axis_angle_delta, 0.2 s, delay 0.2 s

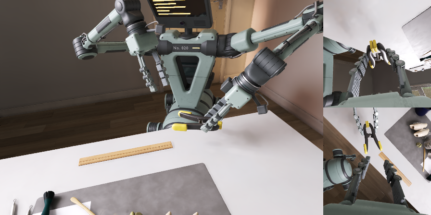R 540 -9 208, 19 38 -91, 89 -45 0, 44. L 554 155 91, -2 -57 -82, 100 -4 1, 55. Camera 1100 192 476, -81 -28 -52, -29 95 -7

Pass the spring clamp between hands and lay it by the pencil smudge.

right position: 0.4 -1.0 0.2; rotation: -0.85 0.06 -0.53 0.3
left position: -1.2 -0.2 -2.3; rotation: -0.03 0.02 1.00 14.7; gripper: 4.2
